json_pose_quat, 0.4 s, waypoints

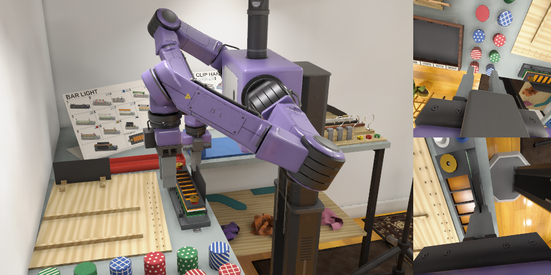R 239 -30 945, 1 -5 -100, -99 -11 0, 2. L 349 421 1132, 0 0 -100, 10 -99 0, 32. Base. Camera 378 1251 1540, -13 -93 -36, -99 14 -1
{"right": {"position": [0.239, -0.030, 0.945], "rotation": [0.017, 0.744, -0.668, 0.020], "gripper": 0.002}, "left": {"position": [0.349, 0.421, 1.132], "rotation": [0.002, 0.999, 0.052, 0.000], "gripper": 0.032}, "base": [0.000, 0.000, 0.000]}

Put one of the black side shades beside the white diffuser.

{"right": {"position": [0.242, -0.030, 0.943], "rotation": [0.014, 0.744, -0.668, 0.018], "gripper": 0.000}, "left": {"position": [0.350, 0.421, 1.132]}}
